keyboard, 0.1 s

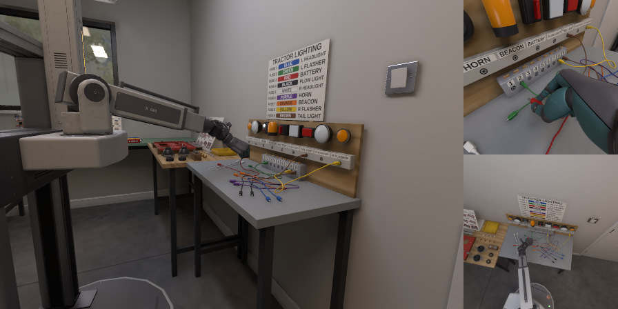R 83 213 1226, 34 75 57, 82 6 -57, 0, tips 19 38 122, 16 59 122, 7 32 70, -8 29 64, -17 31 57. Base. Camera 1074, 0 17 99, 100 -2 0

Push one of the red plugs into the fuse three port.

> d11 f3 s4 e4 j1 thumb -1 -2 1 index -1 2 1
